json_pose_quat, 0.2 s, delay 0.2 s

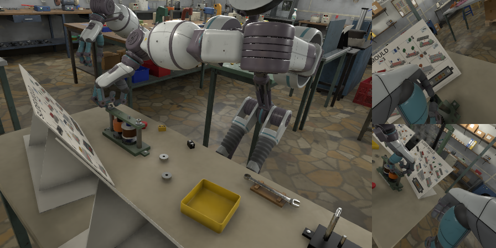R 574 -531 204, 1 0 -100, 94 35 1, 51, tips 21 22 153, 30 93 155, 6 94 154. L 689 -226 113, 0 2 -100, -96 28 1, 6, tips 24 -39 133, 27 -76 135, 9 -54 87. Base. Camera 1152 532 514, -67 -57 -47, -67 74 7
{"right": {"position": [0.574, -0.531, 0.204], "rotation": [0.002, 0.571, 0.821, 0.002], "gripper": 0.051, "thumb": [0.021, 0.022, 0.153], "index": [0.030, 0.093, 0.155], "middle": [0.006, 0.094, 0.154]}, "left": {"position": [0.689, -0.226, 0.113], "rotation": [0.004, -0.598, 0.801, 0.007], "gripper": 0.006, "thumb": [0.024, -0.039, 0.133], "index": [0.027, -0.076, 0.135], "middle": [0.009, -0.054, 0.087]}, "base": [0.000, 0.000, 0.000]}

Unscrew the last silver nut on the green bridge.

{"right": {"rotation": [0.002, 0.571, 0.821, 0.001]}, "left": {"position": [0.691, -0.227, 0.113], "rotation": [0.000, -0.301, 0.954, 0.002], "middle": [0.009, -0.054, 0.092]}}
